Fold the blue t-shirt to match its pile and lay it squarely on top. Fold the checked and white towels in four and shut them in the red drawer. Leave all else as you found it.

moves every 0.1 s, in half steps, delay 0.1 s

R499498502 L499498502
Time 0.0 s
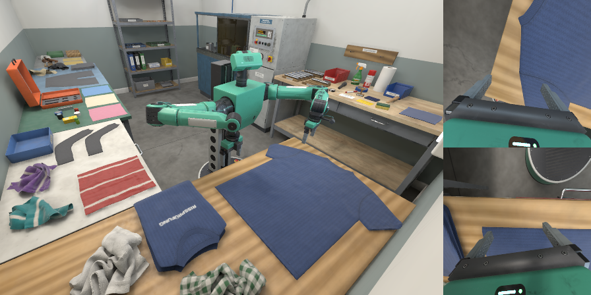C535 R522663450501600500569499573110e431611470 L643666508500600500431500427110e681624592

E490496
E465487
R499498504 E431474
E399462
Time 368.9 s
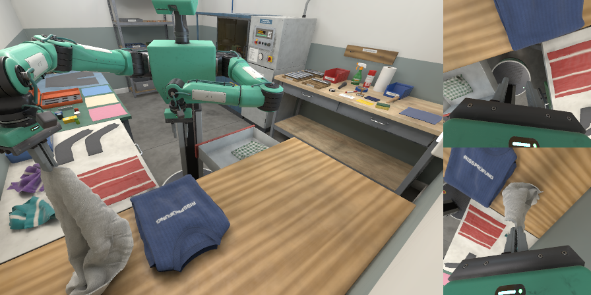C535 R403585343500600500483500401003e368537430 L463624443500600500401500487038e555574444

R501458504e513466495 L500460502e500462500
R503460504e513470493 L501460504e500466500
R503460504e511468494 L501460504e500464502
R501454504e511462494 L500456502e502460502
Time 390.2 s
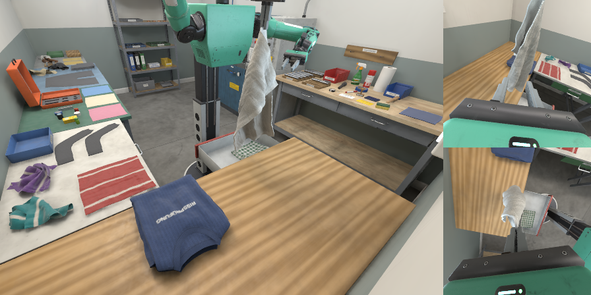C535 R546519467500600500415500553003e453456469 L589564510447537424418500557038e656541637

hold
hold
hold
hold
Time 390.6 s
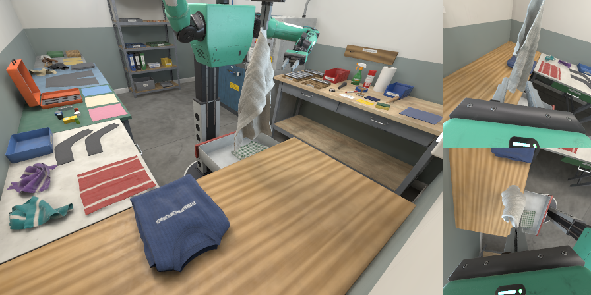C535 R546519467500600500415500553003e453456469 L589564510447537424418500557038e656541637

hold
hold
hold
hold
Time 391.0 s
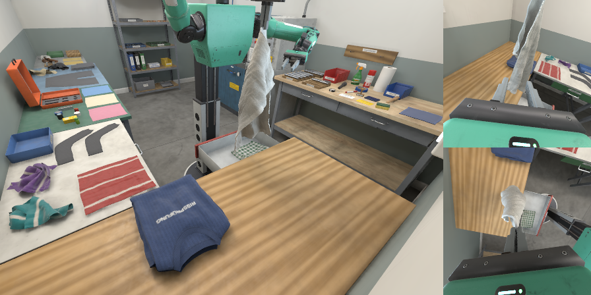C535 R546519467500600500415500553003e453456469 L589564510447537424418500557038e656541637

hold
hold
hold
hold
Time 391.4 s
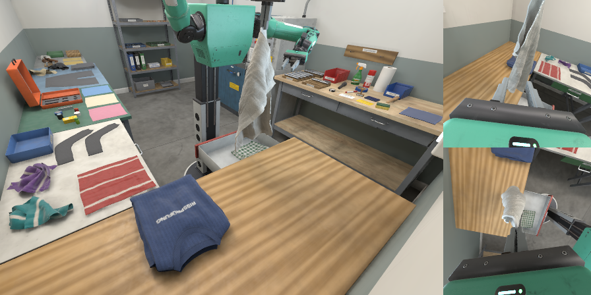C535 R546519467500600500415500553003e453456469 L589564510447537424418500557038e656541637

hold
hold
hold
hold
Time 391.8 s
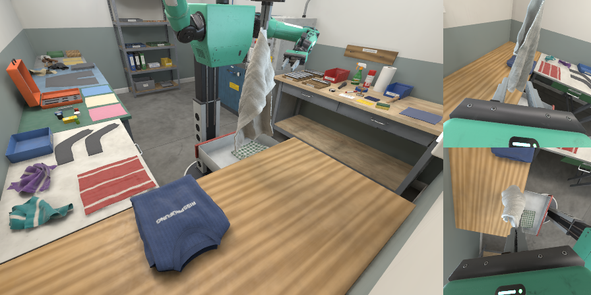C535 R546519467500600500415500553003e453456469 L589564510447537424418500557038e656541637

hold
hold
hold
hold
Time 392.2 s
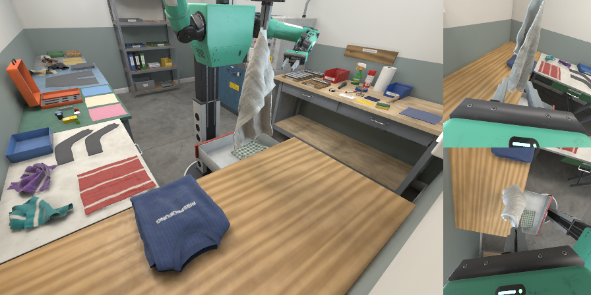C535 R546519467500600500415500553003e453456469 L589564510447537424418500557038e656541637

hold
hold
L492498491501504498500
L484498475501506498500
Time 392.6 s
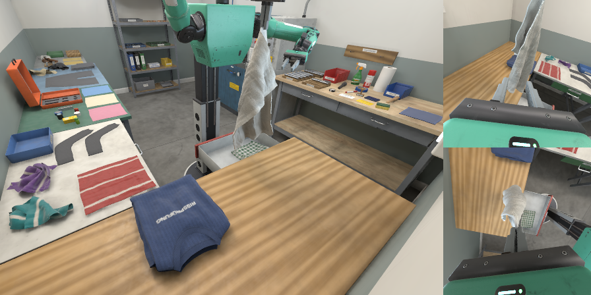C535 R546519467500600500415500553003e453456469 L589564510447537424418500557038e656541637

L478498458504510498500
L472498448505514496497
L471498442506516494500
L469498441505516496500
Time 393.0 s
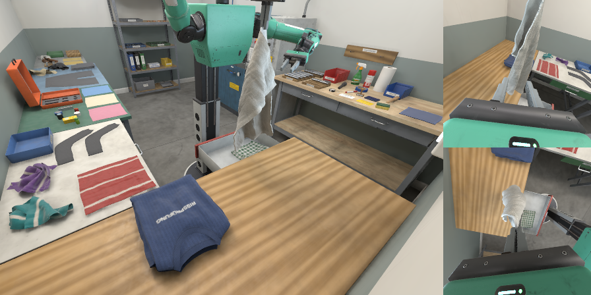C535 R546519467500600500415500553003e453456469 L586564503443540428422500562035e657544625

L471498442503516495500
L470498444503516495497e495510412
L471496445505516496500e492504413
L471496445505516496500
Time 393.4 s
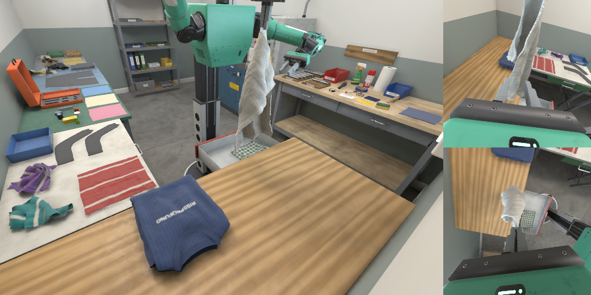C535 R546519467500600500415500553003e453456469 L580564490436544437430501571032e657547607

L471498445504516493500
L471498445504514493497
L477498455503512495500
L484498468502508497500
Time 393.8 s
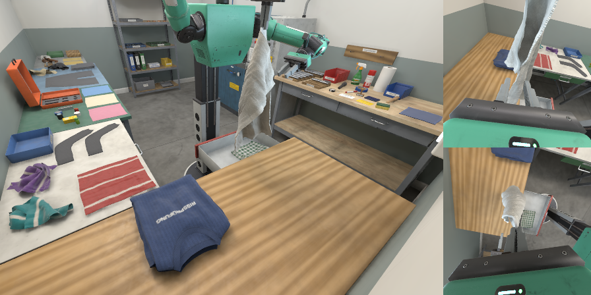C535 R546519467500600500415500553003e453456470 L575564478431549446439500579029e654548590

L490498485
L497498498500500500500
hold
hold
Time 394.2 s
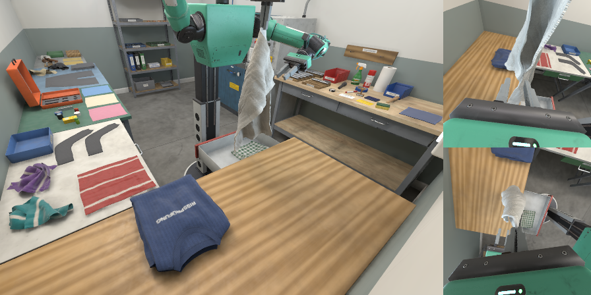C535 R545519467500600500415500553003e453456470 L573564473430550450442500581029e652548584

hold
hold
L499498502
L501498503
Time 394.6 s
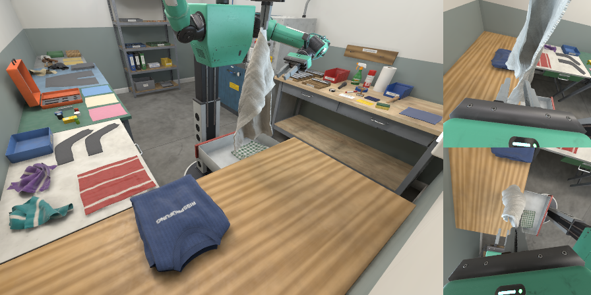C535 R546519467500600500415500553003e453456470 L573564474430550449442500581029e652548584

hold
hold
hold
hold
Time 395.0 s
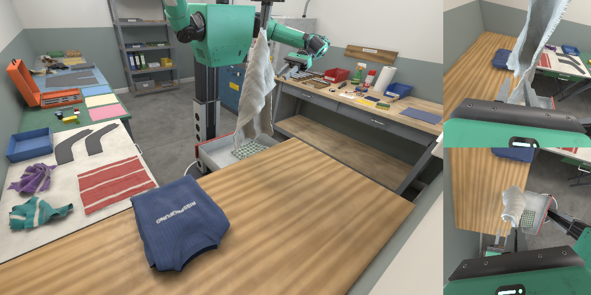C535 R546519467500600500415500553003e453456470 L573564474430550449442500581029e652548584

hold
hold
hold
hold
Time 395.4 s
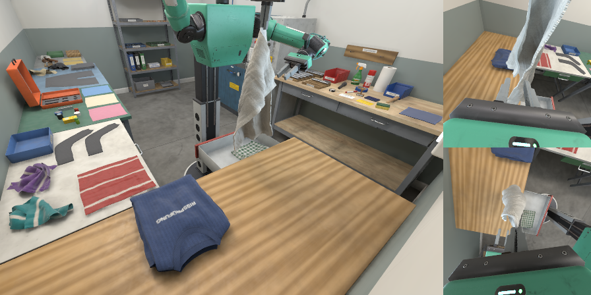C535 R546519467500600500415500553003e453456470 L573564474430550449442500581029e652548584

hold
hold
hold
hold
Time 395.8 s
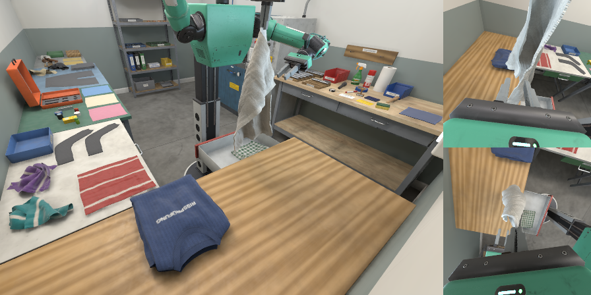C535 R546519467500600500415500553003e453456470 L573564474430550449442500581029e652548584

hold
hold
hold
hold
